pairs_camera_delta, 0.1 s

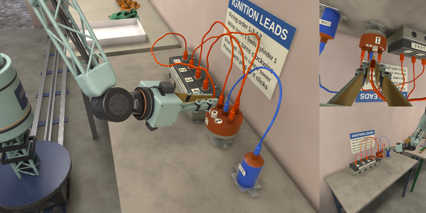R 158 -18 811, 82 -4 57, -49 -56 67, 14. Camera 712, 0 -77 -64

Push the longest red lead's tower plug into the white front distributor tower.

position x=+15 y=+0 z=+13 rotation rx=+0.5 ry=+0.6 rz=-0.6 grip=-14
